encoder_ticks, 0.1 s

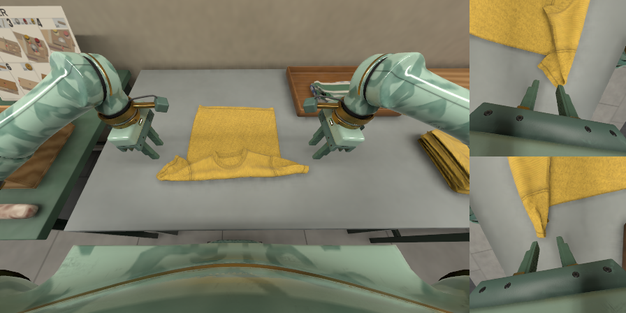R joints 76 59 -65 128 122 -117 16, 407 -228 900, 0 9 -100, 100 -1 0, 35. L joints 62 53 -49 128 128 -132 24, 406 221 901, -1 -10 -99, -100 0 1, 35. Torso joints 255. Base. Head 0 60. Camera 170 0 1271, 49 0 -87, 0 -100 0
2909,2717,1304,3506,3440,719,2226,35,2758,2648,1489,3502,3502,547,2318,35,255,0,0,2048,2048,2734

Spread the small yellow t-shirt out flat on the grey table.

2910,2720,1305,3513,3441,720,2229,35,2759,2651,1490,3508,3503,549,2320,35,255,-26,0,2049,2048,2733
